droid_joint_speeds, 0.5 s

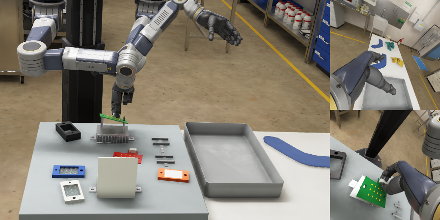R joints 20 78 -85 78 107 -99 -99, 405 -58 83, 11 -7 -99, -93 35 -12, 8, tips 13 36 123, 24 59 126, 6 59 125, -10 43 55, -22 42 51. L joints -36 71 46 133 -54 -91 34, 447 335 347, 86 -12 -50, -11 -99 5, 96, tips 15 12 123, 21 -106 124, 4 -106 125, -13 -107 122, -28 -104 102. Torso joints 588. Base. Camera 1785 -678 815, -78 46 -42, 47 88 10

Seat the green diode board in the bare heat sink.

[0.02, 0.07, 0.06, 0.07, 0.04, -0.03, 0.06, 1.00, -0.001, -0.002, 0.000, 0.000, 0.002, -0.001, 0.000, 0.000, 0.000, 0.000, -0.003, 0.005, 0.001, -0.002, 0.004, 0.01, 0.01, -0.01, 0.01, -0.01, -0.01, -0.01, 0.00, 0.000, 0.000, 0.000, 0.000, 0.000, 0.000, 0.000, 0.000, 0.000, 0.000, 0.000, 0.000, 0.000, 0.000, 0.000, -0.002, 0.000, 0.000, 0.000]
